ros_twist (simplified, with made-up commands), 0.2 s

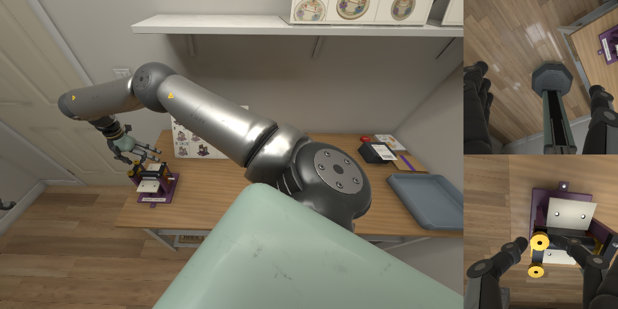R 697 -162 179, -2 -2 -100, -70 -71 3, 32, tips 0 -26 145, 23 102 129, 0 24 146, -23 102 129. L 595 193 372, 0 0 -100, 0 -100 0, 126, tips 0 76 145, 23 -74 147, 0 -74 147, -23 -74 147. Base. Head -54 48. Camera 104 -63 703, 39 -54 -75, -81 -59 0

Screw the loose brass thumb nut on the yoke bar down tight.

right_twist: {linear: {x: 0.000, y: -0.001, z: 0.000}, angular: {x: 0.00, y: 0.02, z: 2.19}}
right_gripper: {position: 0.032}
right_thumb: {thumb_x: 0.000, thumb_y: 0.000, thumb_z: 0.000}
right_index: {index_x: 0.000, index_y: 0.000, index_z: 0.000}
right_middle: {middle_x: 0.000, middle_y: 0.000, middle_z: 0.000}
right_ring: {ring_x: 0.000, ring_y: 0.000, ring_z: 0.000}
left_twist: {linear: {x: 0.000, y: 0.000, z: 0.000}, angular: {x: 0.00, y: 0.00, z: 0.00}}
left_gripper: {position: 0.126}
left_thumb: {thumb_x: 0.000, thumb_y: 0.000, thumb_z: 0.000}
left_index: {index_x: 0.000, index_y: 0.000, index_z: 0.000}
left_middle: {middle_x: 0.000, middle_y: 0.000, middle_z: 0.000}
left_ring: {ring_x: 0.000, ring_y: 0.000, ring_z: 0.000}
cmd_vel: {linear: {x: 0.000, y: 0.000}, angular: {z: 0.00}}
head: {pan: 0.00, tilt: 0.00}
